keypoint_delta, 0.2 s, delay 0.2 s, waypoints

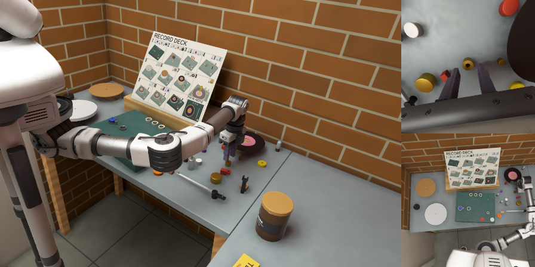R 168 670 934, 0 100 -1, 66 1 75, 32. Base. Camera 719, 4 52 85, 100 -8 0

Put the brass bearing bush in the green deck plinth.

R499523500501501500501501500 B500500500
